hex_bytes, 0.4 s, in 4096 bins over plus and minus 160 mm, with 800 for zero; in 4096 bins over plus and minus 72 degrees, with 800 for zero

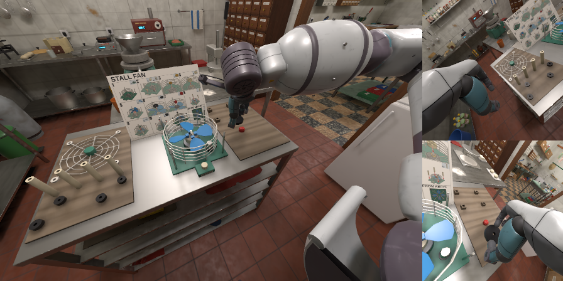R 101 332 447, 0 100 0, 47 0 88, 27, tips 24 26 134, 25 90 135, 9 56 79. L -620 212 68, 0 100 1, 19 1 -98, 18, tips 21 -31 153, 23 -84 155, 9 -54 93. Base. Head -33 45. Camera 496, 0 70 71, 100 0 0

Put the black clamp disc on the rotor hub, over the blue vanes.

BF66478B77FF7F879BE6F800800800800800800800800800800800800800800800D97800800800800800800800800800800800800800800
